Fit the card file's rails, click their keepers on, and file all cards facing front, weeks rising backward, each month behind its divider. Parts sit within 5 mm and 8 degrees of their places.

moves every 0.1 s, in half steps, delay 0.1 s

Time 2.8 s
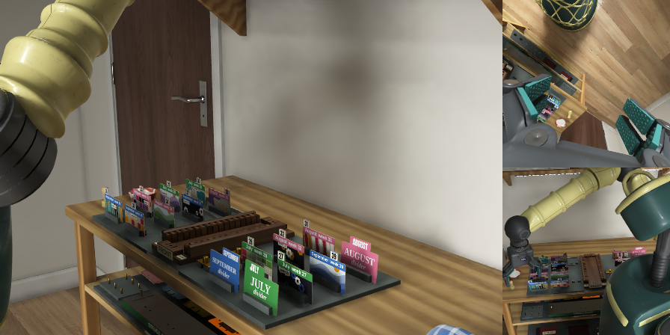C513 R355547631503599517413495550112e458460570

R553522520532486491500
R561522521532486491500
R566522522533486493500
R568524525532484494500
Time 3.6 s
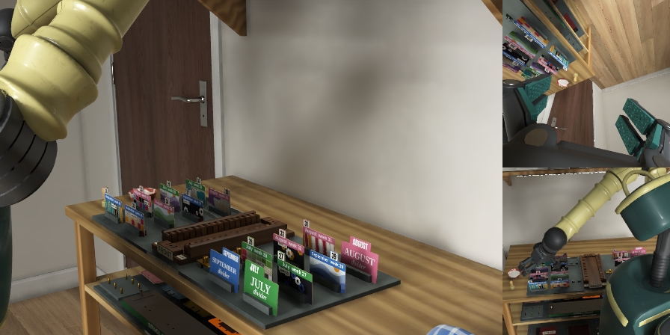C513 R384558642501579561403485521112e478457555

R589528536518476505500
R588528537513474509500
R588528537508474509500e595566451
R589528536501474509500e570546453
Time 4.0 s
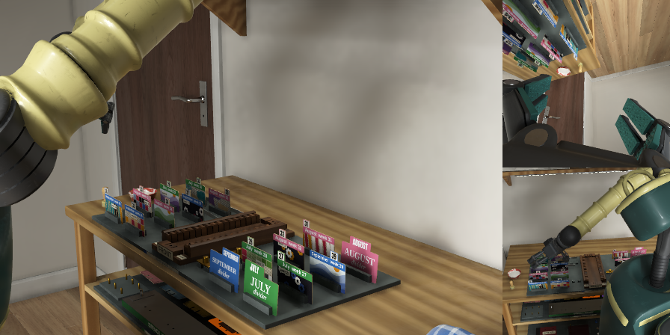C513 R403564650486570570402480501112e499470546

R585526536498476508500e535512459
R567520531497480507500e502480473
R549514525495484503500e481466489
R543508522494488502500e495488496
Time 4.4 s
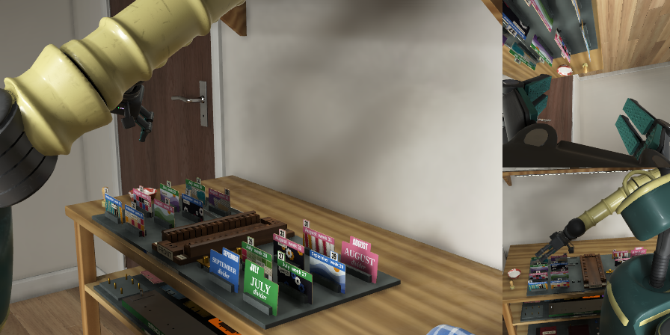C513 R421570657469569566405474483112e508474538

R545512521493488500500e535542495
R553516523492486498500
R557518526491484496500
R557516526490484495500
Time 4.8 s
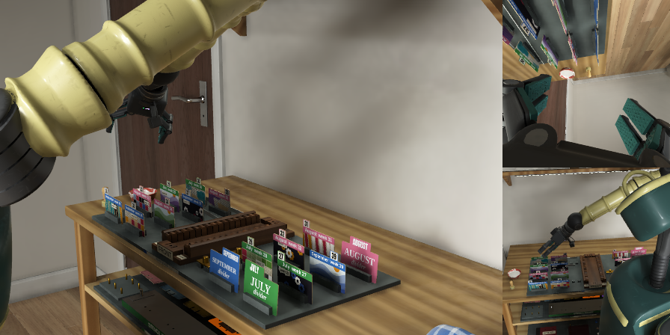C513 R432573662463572558407472475112e514482537

R559520529487482491500
R566522533485480488460
R555520527485484488460e517576523
R531512516490492492460e519576514
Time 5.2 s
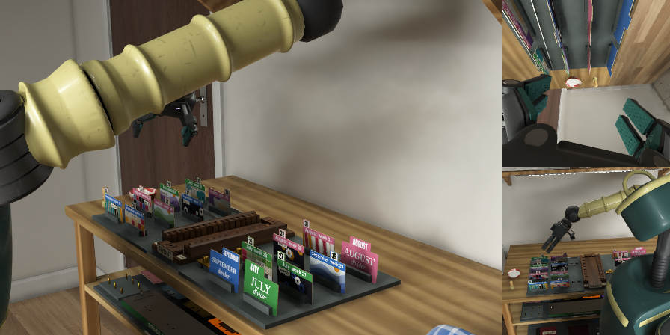C513 R447578669460581543410475463108e524506540

R518508510495496492460e516576511
R514506510495496492460e512584516
R516508511496496493460e511596517
R514508510497494495462e508612516
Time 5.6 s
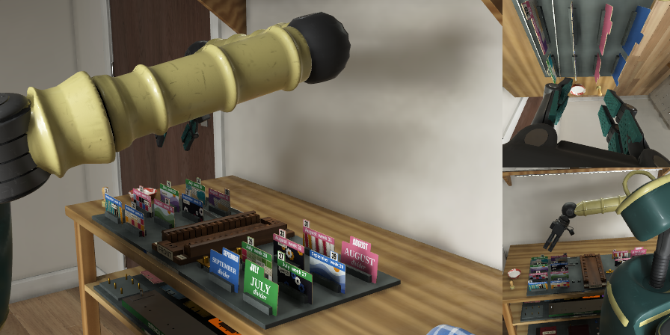C513 R451579671463585538411478461048e527520542

R513506509497496495500e502628518
R512506507497498495500
R510504505497500495500
R506500501
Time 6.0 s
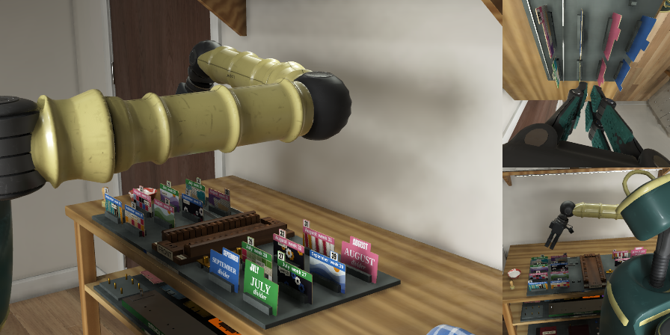C513 R456581673465588533411480459010e527541546

hold
hold
hold
hold
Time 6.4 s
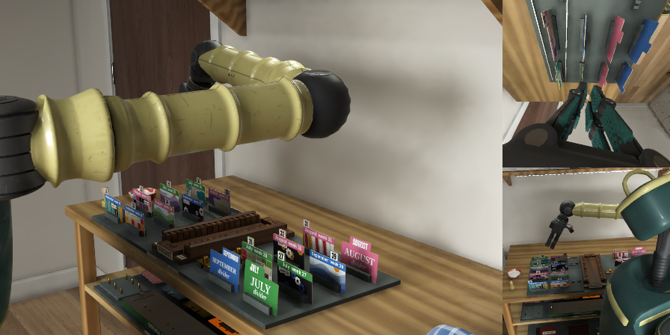C513 R456581673466588533411481459010e527541545

hold
hold
hold
hold
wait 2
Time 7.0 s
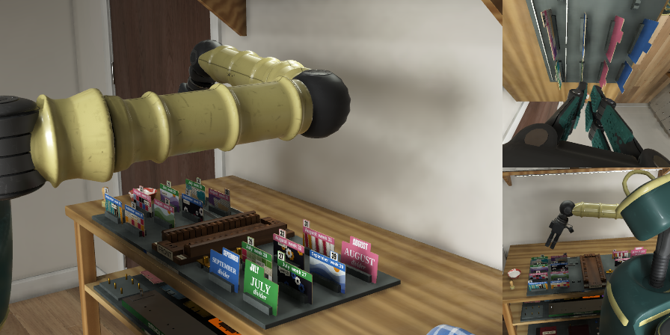C513 R456581673466588533411481459010e527541545

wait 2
R499500506502502499500
R497504514503504498500
R495508525505508497500e491488515
R494512535507512496500e489478516
R493512545510514494500e485474521
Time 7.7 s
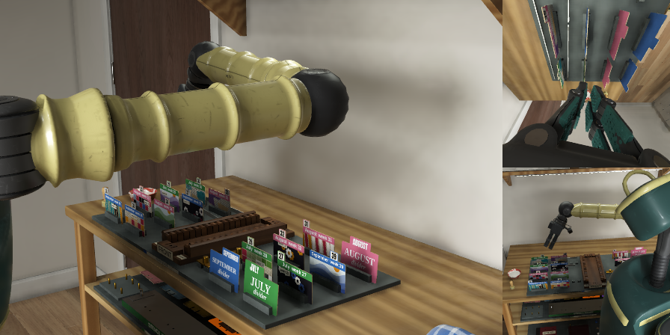C513 R455582676468588536409483462010e526540547

R491514553515516493500e481476529
R491512560517518494500e477468531
R488514567519518493500e474464533
R489510571523516492500e470462535
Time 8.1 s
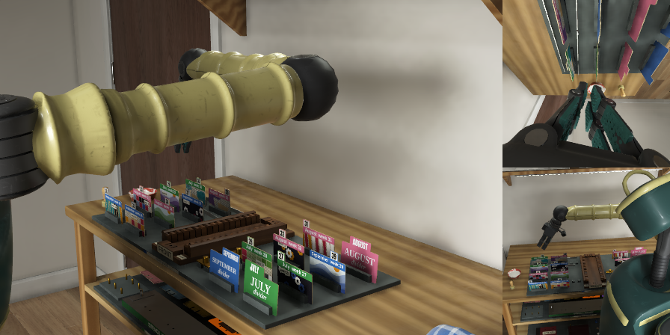C513 R454585688477585548405490472010e522533553

R486506575528514492500e464452540
R484504575529512493500e459446540
R480498572530508495500e457446540
R477496567531502497500e453440537
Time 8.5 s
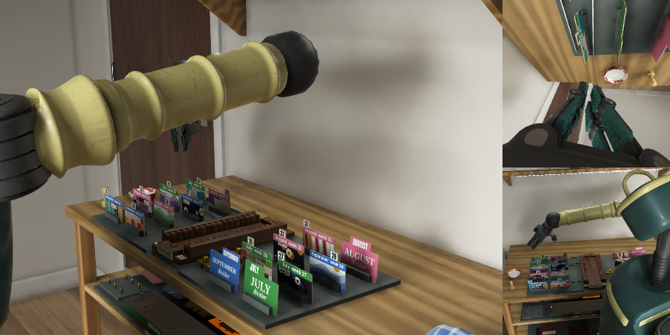C513 R451587704488575565402500481010e514524562

R472494560531496497500e448438538
R470492553528490496500e444438536
R466494540522482498500e441436533
R466498529516478499500e438436530
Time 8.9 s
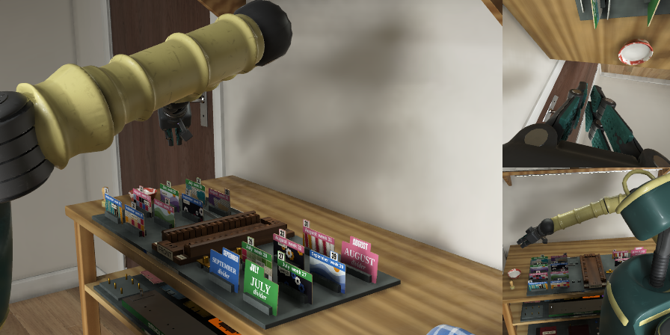C513 R445586718487559579402507479010e503510571

R470502517511474498500e436436527
R479510504501472494500e435438525
R489514490491472494500e432436520
R501516480483474492500e428436517
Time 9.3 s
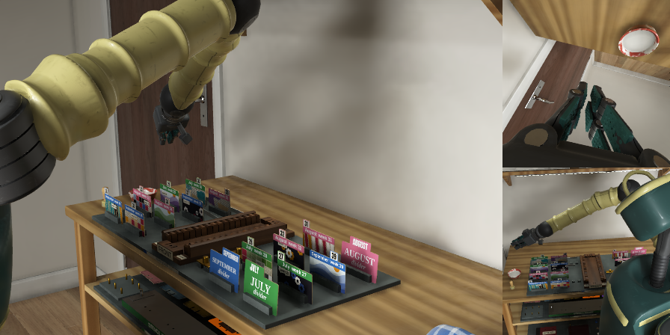C513 R439587722473554580408511461010e489497577

R517518470478476488500e423436516
R530516462471480485500e425440512
R544510458468486483500e427444509
R558506453465492479500e427448509
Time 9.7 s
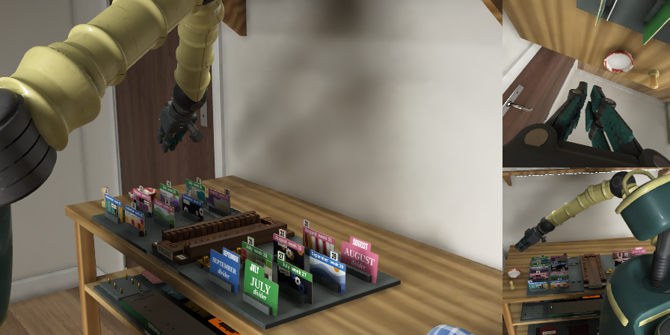C513 R443592715464570562419509442010e471481580

R566498451464496478500e431454506
R571490452466500477500e434460504
R574484453468504476500e438466504
R572478456471508476500e444470502
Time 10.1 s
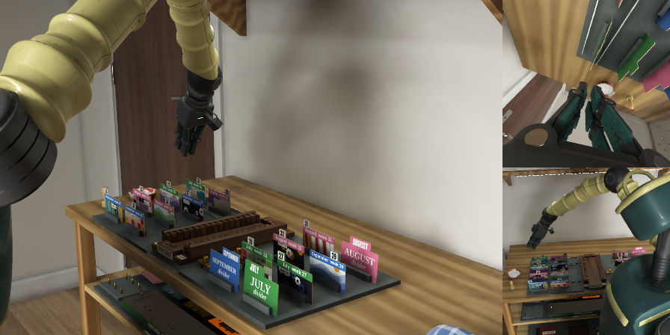C513 R458591704476588541421507439010e458472581

R563474462474508478500e452476502
R554474466478508481500e458480501
R546474471483508485500e465484501
R535480480488506489500e474490500
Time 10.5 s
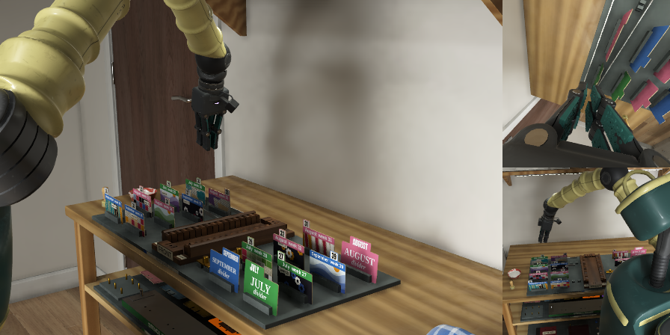C513 R472585695492596525419509442010e450467580

R521486489492504491500e482494502
hold
R500500500
hold
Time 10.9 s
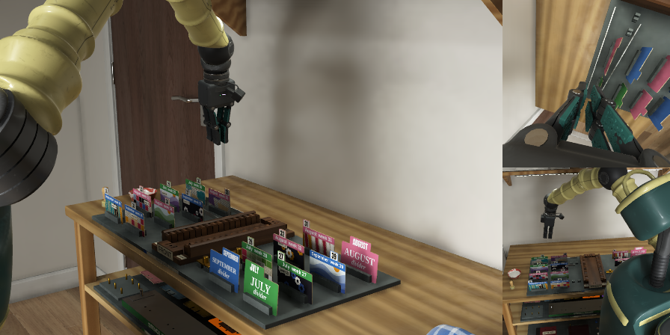C513 R476583693498598521418510444010e448467581

R500500500
hold
R501508497499500498500
R505522492496500498500
R511544484488500500500
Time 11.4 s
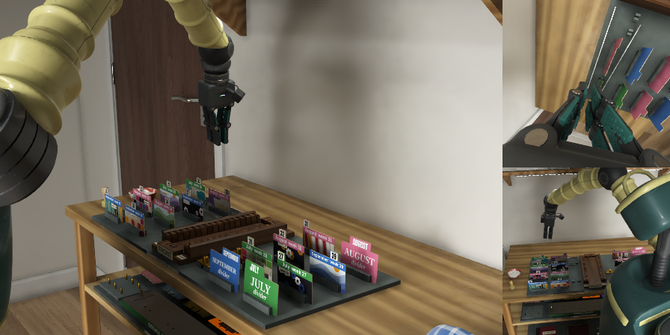C513 R477584692499598520418510444010e448468581

R518568476478502500500
R520578475475502497500
R513570480479500497500
R507548488487500499500e514538517
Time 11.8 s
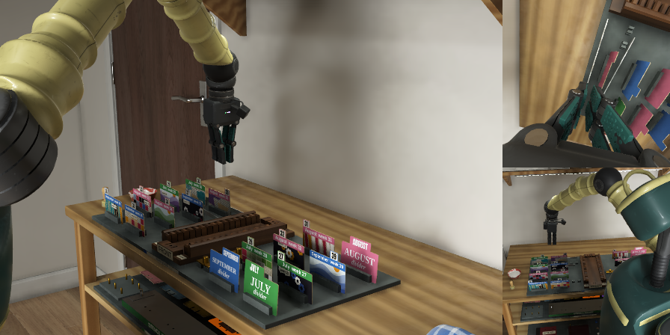C513 R480597688499600506418503443010e448476587

R505526492494500499500e520522506
R503512498e514510500
Re506504501
hold
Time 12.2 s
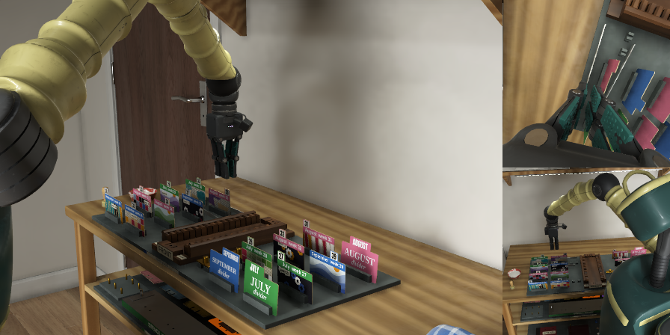C513 R482605686500600500418500443010e452482589

hold
hold
R498518501498500501500
R494538502497498499500
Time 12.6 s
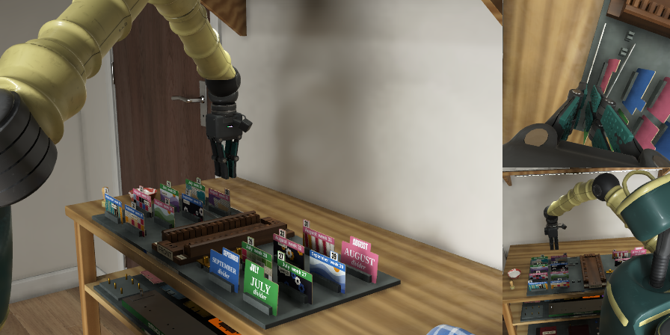C513 R481605687500600501418500443010e452482589

R496556500
R498562501
R500554500
R500542500
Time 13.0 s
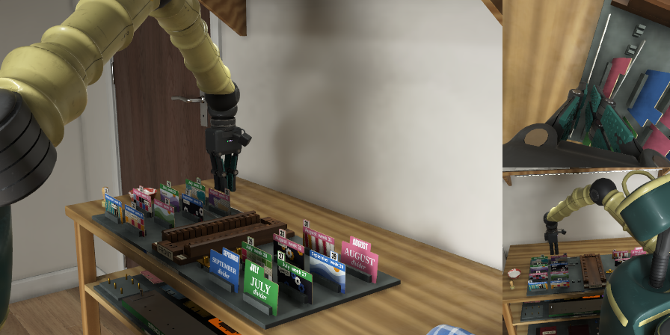C513 R481617687500600499418500442010e453490593

R500530500
R499524498
R500520500
R500516500
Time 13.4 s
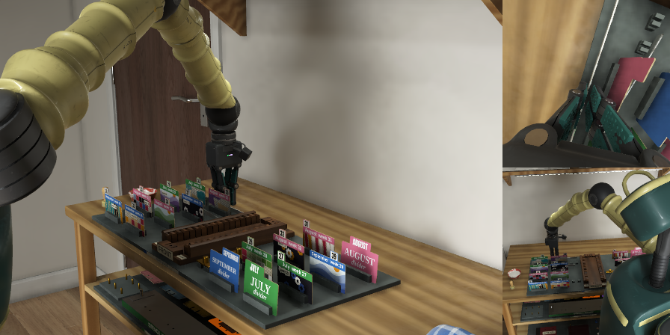C513 R481623687500600499418500442010e453493594

hold
R500502500
R500500500500500500490
hold
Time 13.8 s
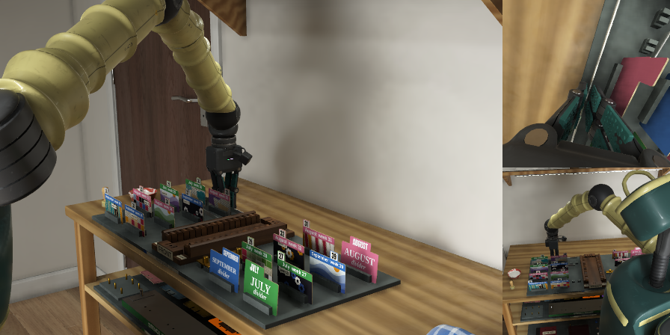C513 R481626687500600499418500442010e453495595

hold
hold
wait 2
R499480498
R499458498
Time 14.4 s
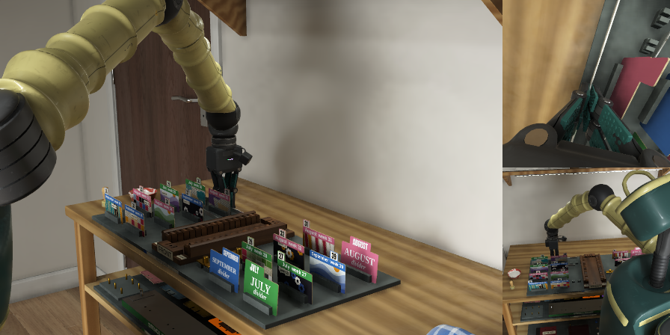C513 R481625687500600499418500443002e453494595

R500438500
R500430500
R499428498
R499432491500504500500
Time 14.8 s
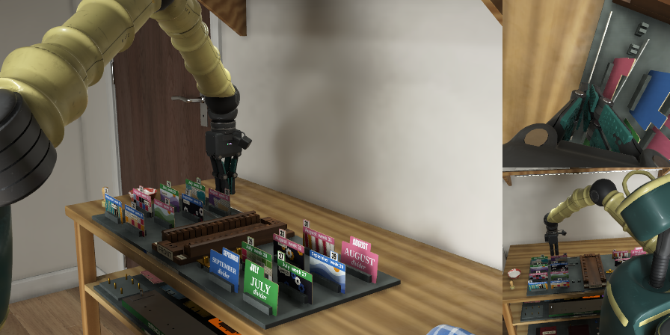C513 R481612687500600500418500443004e452485591

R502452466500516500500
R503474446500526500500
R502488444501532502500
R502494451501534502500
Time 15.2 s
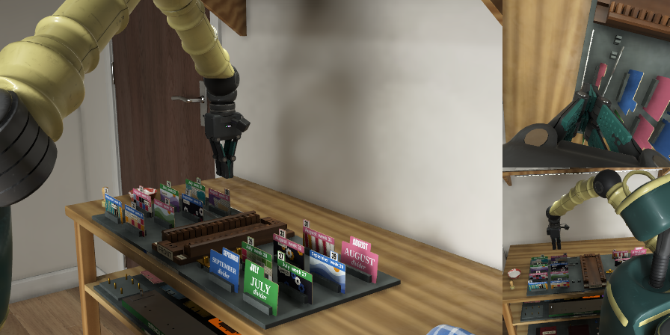C513 R481603678501600500411501455000e450473585

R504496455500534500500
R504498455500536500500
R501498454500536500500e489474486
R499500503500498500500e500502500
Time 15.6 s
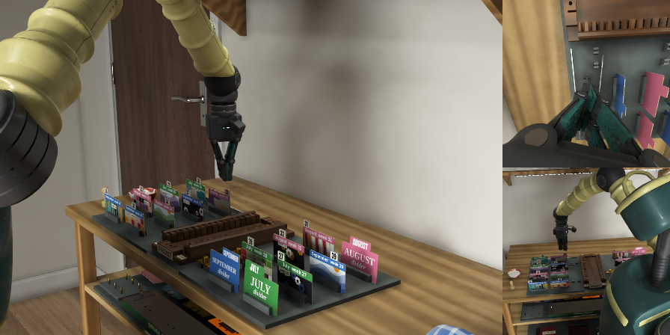C513 R482602669500600501403501477000e447468582

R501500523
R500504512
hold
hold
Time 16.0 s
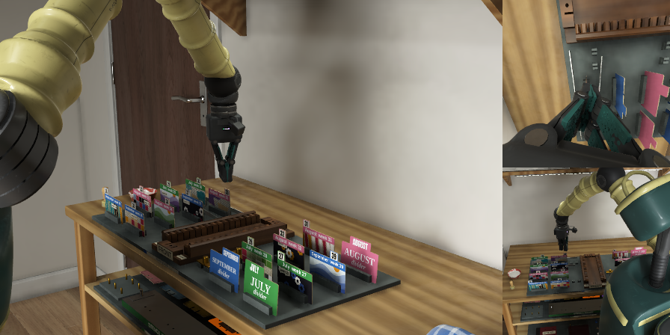C513 R482602670500600501403501476000e447468582

R498502515500492500514
R497506533500480500509
R498506542500472500500
R497506544500468500500
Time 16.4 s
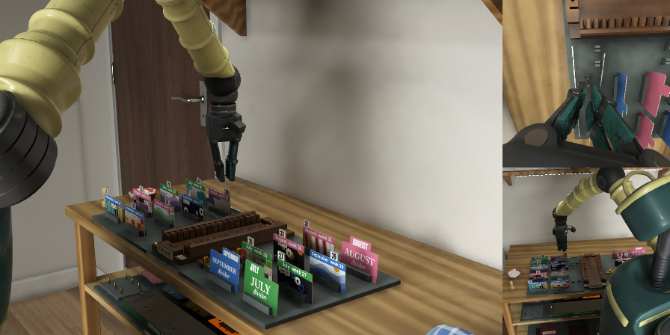C513 R482603674500600501406501467008e449472584

R497506544497464499500
R496508543499466498500
R497506535500478500500
R497502521500490500500
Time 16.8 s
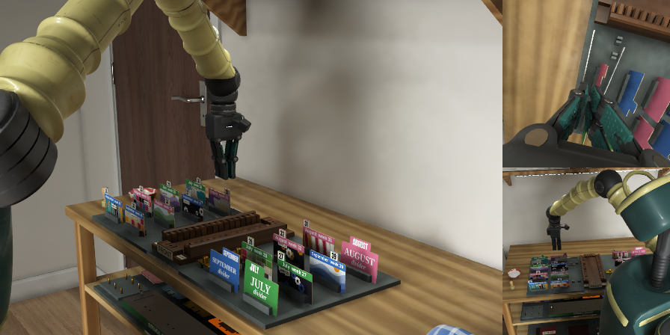C513 R481604683500600500416500446008e452479587

R499500510
hold
hold
hold
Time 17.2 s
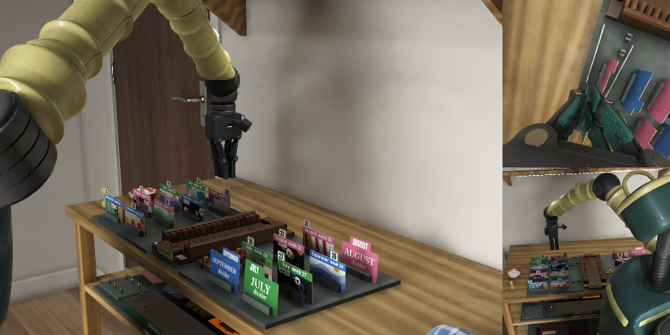C513 R481605686500600500418500442008e453481588

R499518503
R500538504501500502500
R499556503
R500562500
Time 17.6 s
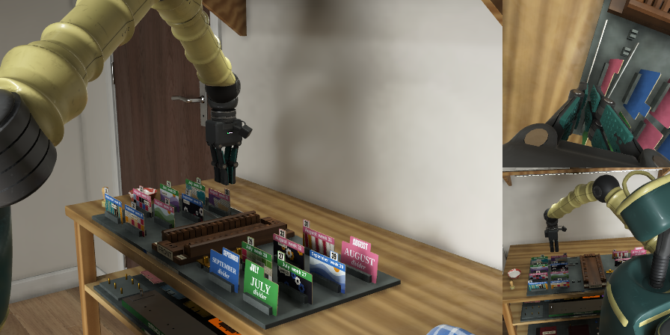C513 R481610686500600500418500442008e453484590

R499554498
R500542500
R500532500
R499526498
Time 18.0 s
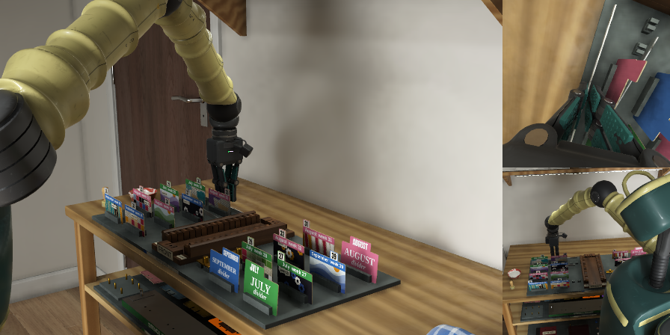C513 R481622686499600500418499442008e455492593

R500518500
R500514500
R500510500
hold
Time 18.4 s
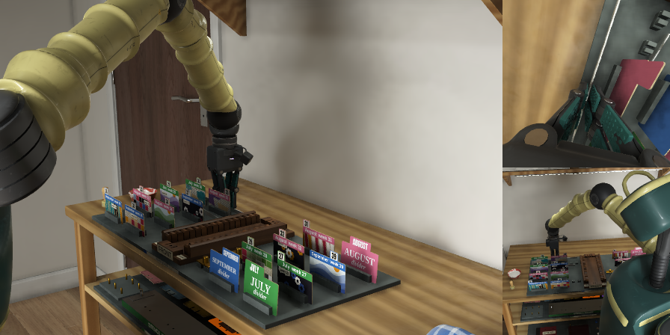C513 R481625686499600500418500442008e456494594

hold
R499498498500500500492
hold
hold
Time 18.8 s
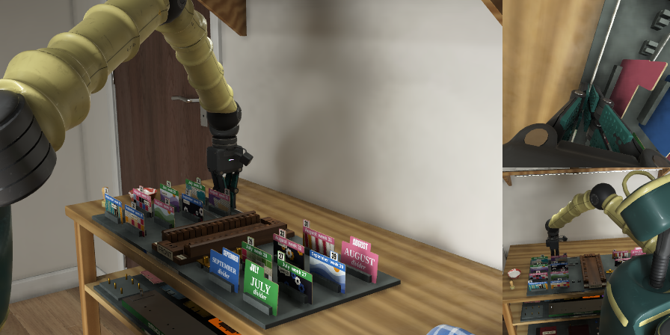C513 R481626686499600500418500442002e456494594

hold
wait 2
R500480500
R500458500
R500438500
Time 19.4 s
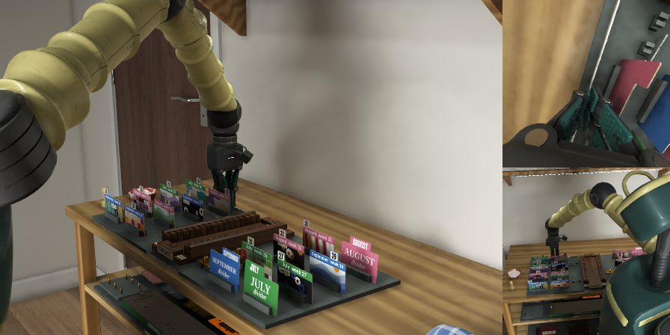C513 R481623686499600500418500442002e455493593

R499430498
R498428497
R499432491500504500500
R501450468500514500500
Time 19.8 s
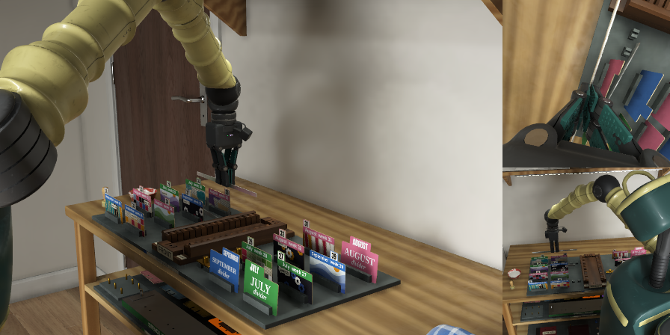C513 R481608686500600501418500443002e454484589

R503472446500526500500e481446474
R505488445500532500500
R504494450500534500500
R503498456498534501500
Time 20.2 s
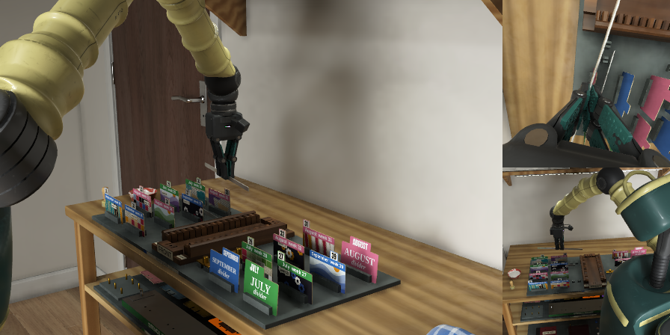C513 R482602675500600502408501460002e451473584

R503498456498536501500
R501498454500536500500
R501498454500534500500
R503500456500534500500
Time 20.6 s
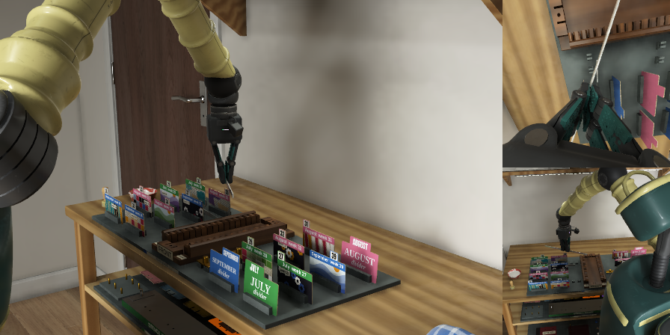C513 R482602664500600502400500490002e446465580

R504500455500534500500e490476485
R501500454500534500500e501476480
R503500453500534500500e497478481
R503500456500534500500e487480487
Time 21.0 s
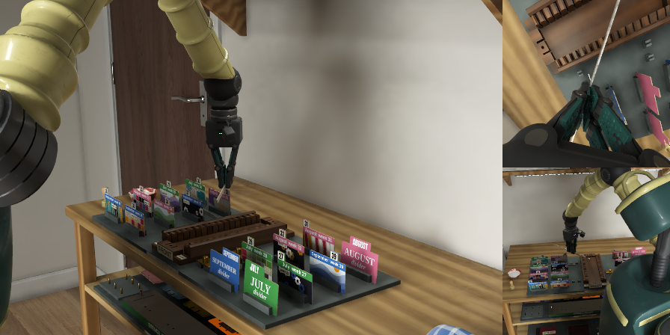C513 R483602655501600502401500514002e445461577

R501500457500536500500
R503500456500536500500
R503500453500534500500
R503500453500534500500
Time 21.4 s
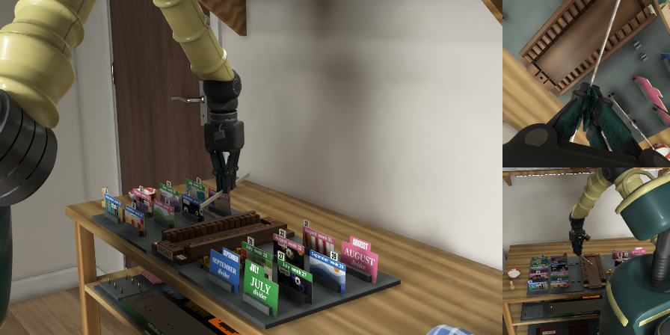C513 R484603643501600503410500543002e440455573

R503500456500534500500e492484484
R501502454500534500500e504484481
R503502453500534500500
R503502453500534500500
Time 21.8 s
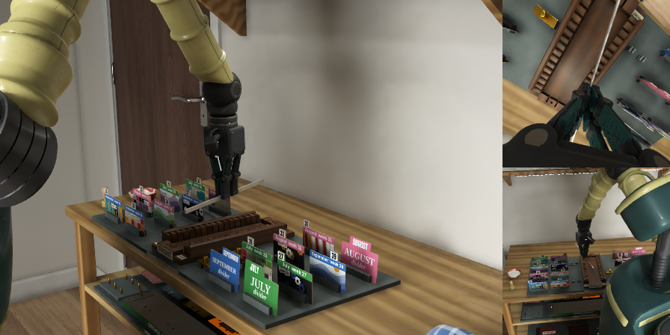C513 R485603635502600503422500563002e440453570

R501506454500534500500
R504518443500530500500
R504532436498524501500
R503548456500514500500
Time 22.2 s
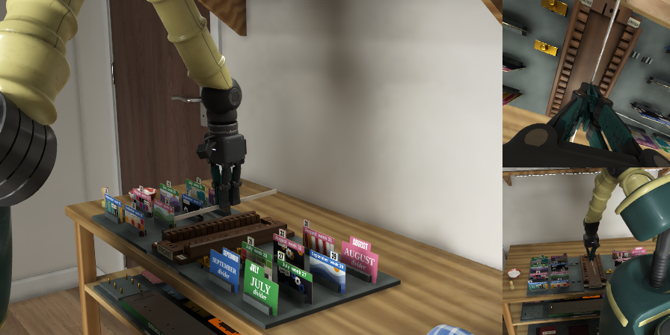C513 R485606622503600503440500580002e438450568

R501556483500504500500
R501544497
R500524500
hold
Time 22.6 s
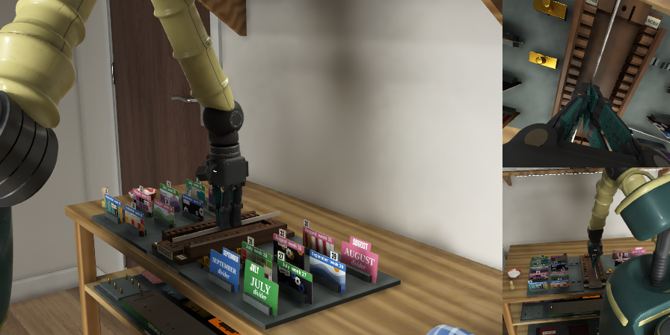C513 R486617618502600502443500582002e443455571

R497500499
hold
hold
R498504501
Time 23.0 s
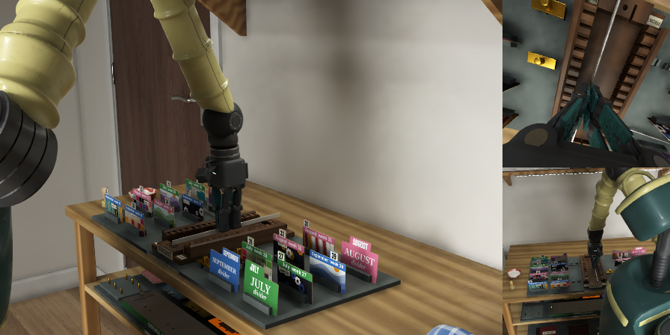C513 R485617618503600502443500582002e443455572

R496510500501500497500
R497510499
R501506497
R498504497
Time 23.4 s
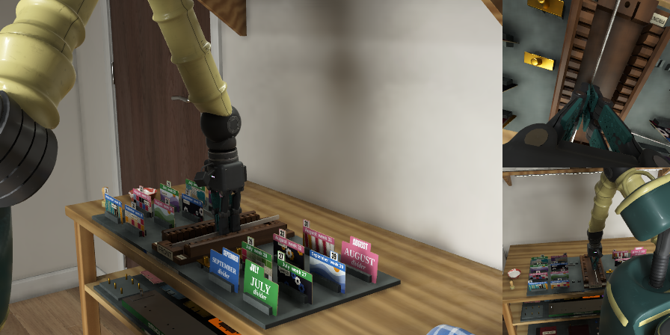C513 R485619618504600503443500582002e443456573

R495504496499500503500
R494506499
R497508502497500502500
hold
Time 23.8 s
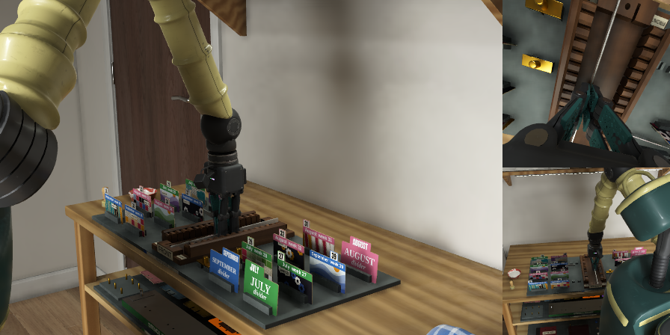C513 R484620618502600502443500582002e444457573

R498502504
R498500501
R502500499
R502500496
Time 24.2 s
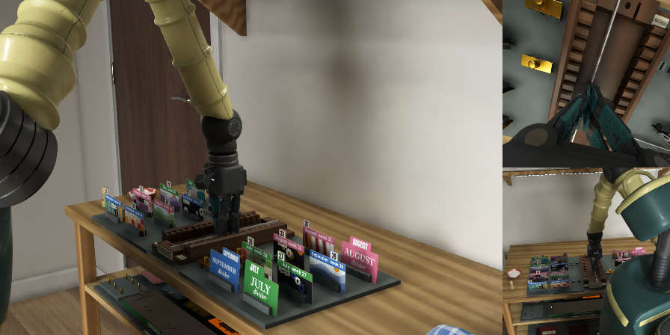C513 R485621618502600501443500582002e444458574

R502500496501500502500
R502502499
R501506502497500502500
R499508503
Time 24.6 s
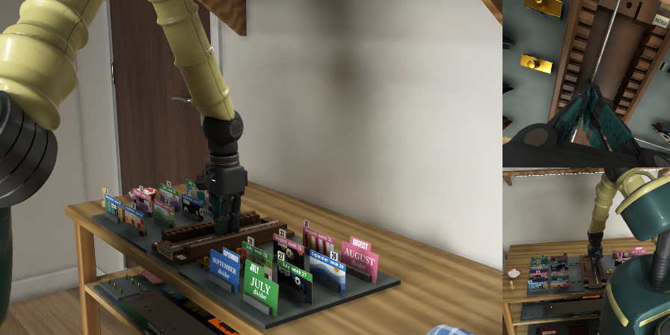C513 R485621618501600501443500582002e445458573

R498506501
hold
hold
R500500500
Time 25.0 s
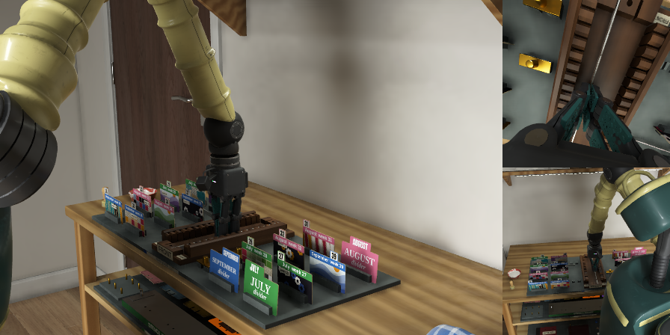C513 R485622618501600500443500582002e445459574

hold
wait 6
R500500500500500500514
R500500500500500500503
hold
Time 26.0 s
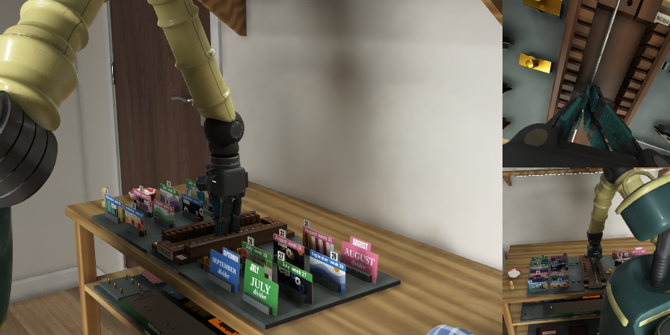C513 R485622618501600500443500582012e445459574

hold
R500494500
R498480501500496500500
R497462502500492500500
